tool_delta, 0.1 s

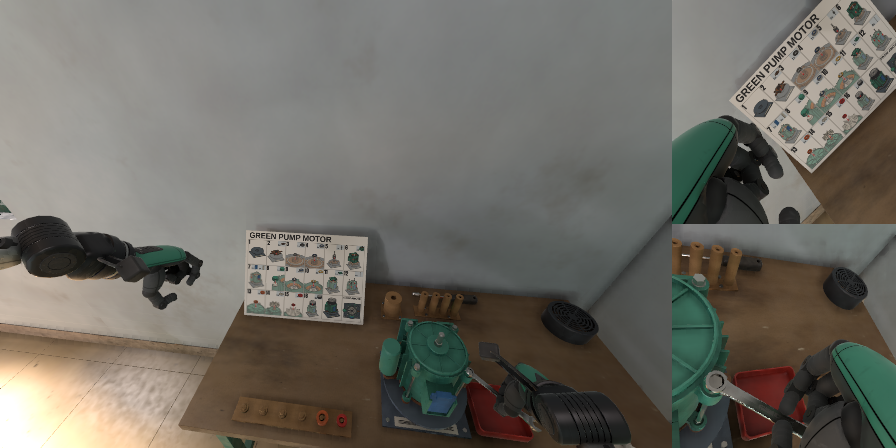R 323 554 215, -17 98 6, 71 8 70, 0, tips 18 35 106, 19 55 108, 6 44 66, -10 41 58, -22 41 53. L -305 384 334, 0 100 0, -32 0 -95, 15, tips 17 -26 106, 18 -68 108, 6 -44 74, -10 -40 66, -21 -39 59. Base. Camera 755, 0 55 83, 100 0 0

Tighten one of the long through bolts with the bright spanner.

R500502495500491497501t500502499i501496498m500500500r500499500l500500500 L500500500500500500501t500500501i500500500m500500500r500500500l500500500 B500500500
